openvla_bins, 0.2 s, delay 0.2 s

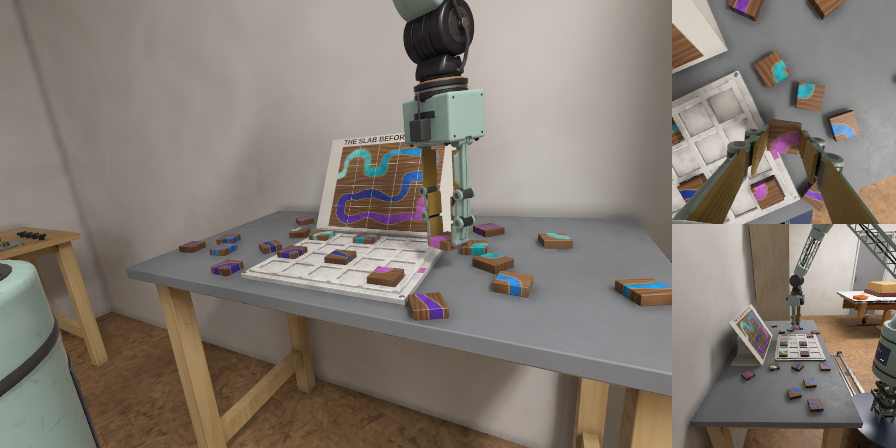R 211 8 651, 12 96 25, 45 17 -88, 50. Base. Camera 1102, -11 -96 -25

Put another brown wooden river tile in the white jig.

105 134 132 124 90 118 59 128 128 128
